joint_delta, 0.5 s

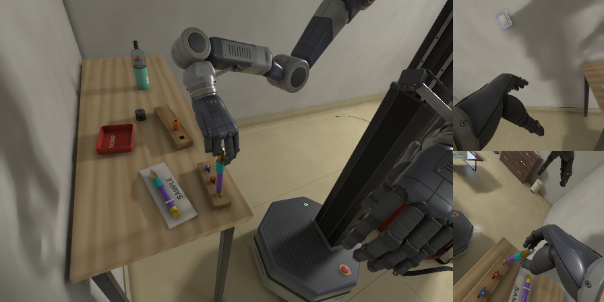R joints -23 52 11 53 31 -103 -85, 513 60 952, -1 3 -100, -32 95 3, 22, tips 15 28 124, 24 66 125, 6 65 125, -10 41 64, -22 39 59. L joints 33 -2 -1 141 9 -87 11, 377 331 1044, 34 -7 -94, -78 -58 -24, 96, tips 15 12 123, 21 -106 124, 4 -106 125, -13 -107 122, -28 -104 102. Torso joints 644. Base. Camera 629 454 1323, -23 -71 -66, -97 25 7

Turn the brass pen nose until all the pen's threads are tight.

R502509499479498509495484t500508500i500490500m500490500r500499502l501500500 B500500500
